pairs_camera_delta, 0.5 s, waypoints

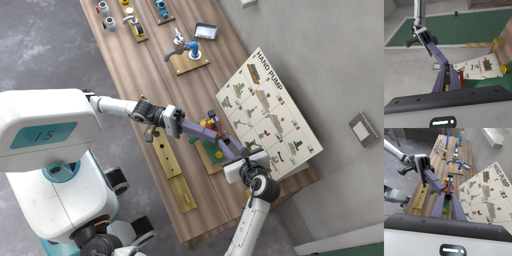R 109 45 1173, -30 -43 85, 92 -37 14, 22. L 68 28 1199, 90 34 -27, 6 51 86, 12. Base. Camera 1375, 1 -37 -93

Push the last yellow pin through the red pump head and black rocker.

R: position x=+0 y=+0 z=+0 rotation rx=-0.4 ry=-0.5 rz=-0.4 grip=+28 | L: position x=-2 y=+1 z=+0 rotation rx=-0.3 ry=-0.3 rz=-0.2 grip=+28 | base forward=+0 left=+0 turn_left=+0.0
